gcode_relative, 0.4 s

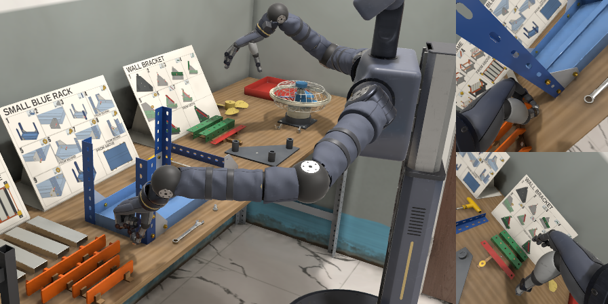R 507 -319 1060, 0 0 -100, 100 0 0, 96, tips 15 -12 123, 21 106 124, 4 106 125, -13 107 122, -28 104 102. L 588 542 846, 6 4 -100, -88 48 -4, 0, tips 15 -38 125, 16 -56 125, 6 -44 66, -10 -41 59, -22 -41 54. Base. Camera 123 1770 1638, 18 -90 -39, -97 -22 5

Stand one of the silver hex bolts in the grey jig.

T2 G91 G1 X-0.2 Y-0.7 Z34.7
